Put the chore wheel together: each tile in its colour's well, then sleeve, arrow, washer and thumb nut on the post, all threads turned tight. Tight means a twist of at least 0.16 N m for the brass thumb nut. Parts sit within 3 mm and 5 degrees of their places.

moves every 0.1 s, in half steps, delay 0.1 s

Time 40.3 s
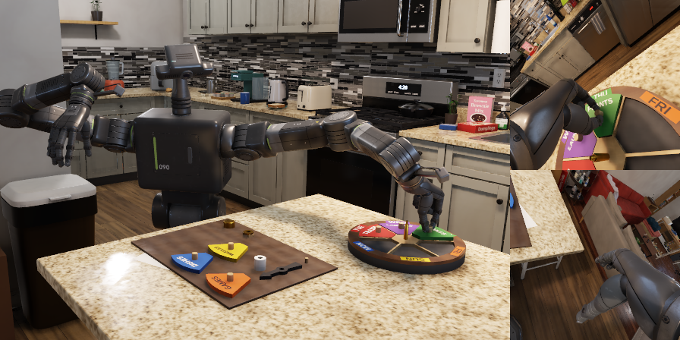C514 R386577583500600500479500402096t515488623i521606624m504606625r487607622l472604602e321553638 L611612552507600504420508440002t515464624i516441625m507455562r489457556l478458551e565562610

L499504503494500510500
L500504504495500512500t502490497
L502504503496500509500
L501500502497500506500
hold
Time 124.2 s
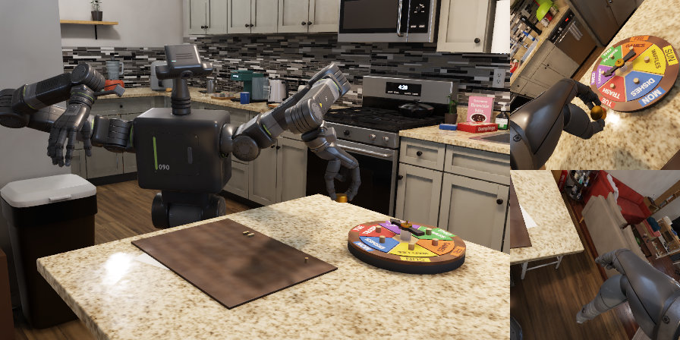C514 R386577583500600500479500402096t515488623i521606624m504606625r487607622l472604602e321552638 L559594557499600500407499463025t515473624i524433625m506432625r490458556l478458551e556531623

L623502458501456497500
L622508459498456497500
L606512463498462497500
L586516470498470497500
L557518479498480497500
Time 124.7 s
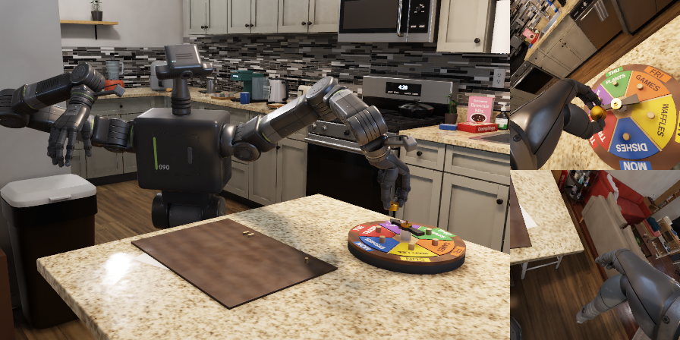C514 R386577583500600500479500402096t515488623i521606624m504606625r487607622l472604602e321552638 L588596547499600501425499433025t515473624i524433625m506432625r490458556l478458551e553539609

L533518489498488497500
L514512497
hold
hold
L498496501
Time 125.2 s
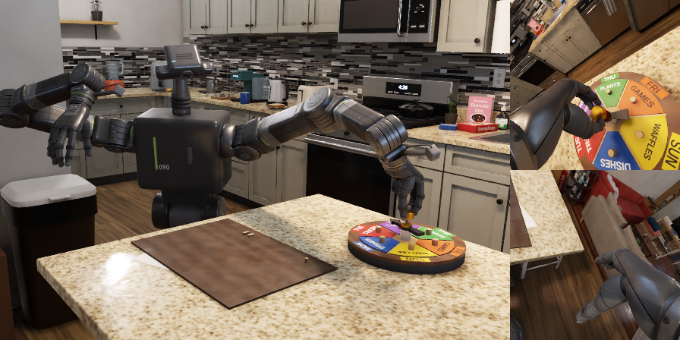C514 R386577583500600500479500402096t515488623i521606624m504606625r487607622l472604602e321553638 L595600545500600500431500428025t515473624i524433625m506432625r490458556l478458551e550546601

hold
L498498501
L498500501
L498504501
L498506501
L498506501
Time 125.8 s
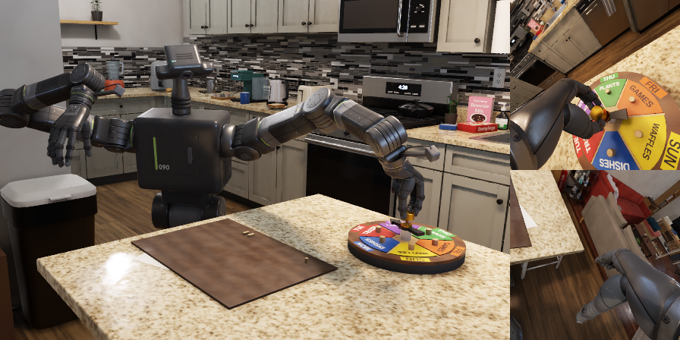C514 R386577583500600500479500402096t515488623i521606624m504606625r487607622l472604602e321553638 L595601545500600500431500428025t515473624i524433625m506432625r490458556l478458551e550546601

L499506503i498507498m501506498r500499500
L497506504
L497508504
hold
L498502501
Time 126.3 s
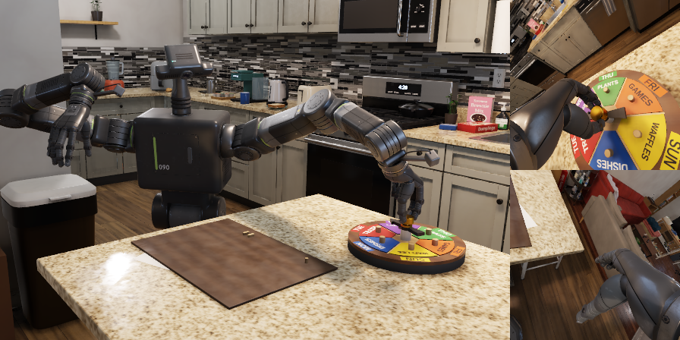C514 R386577583500600500479500402096t515488623i521606624m504606625r487607622l472604602e321553638 L595603545500600500431500428025t515473624i523433625m507432625r490457556l478458551e551547601

L498496501
hold
hold
hold
hold
